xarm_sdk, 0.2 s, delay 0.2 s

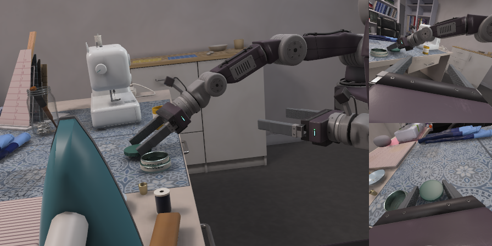R 787 29 31, 83 25 -50, 29 -96 0, 71. L 431 92 79, 62 -79 0, -79 -62 0, 110. Camera 710 959 333, -5 -96 -26, -99 8 -10
right.set_servo_cartesian([787.5, 29.3, 31.0, -179.8, -60.1, 16.4])
right.set_gripper_position(551)
left.set_servo_cartesian([430.9, 91.9, 78.5, -70.1, -89.7, -161.7])
left.set_gripper_position(850)

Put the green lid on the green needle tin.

right.set_servo_cartesian([768.2, 65.3, 64.2, -179.8, -60.1, 19.8])
right.set_gripper_position(473)
left.set_servo_cartesian([430.8, 91.8, 78.6, -61.8, -89.7, -170.0])
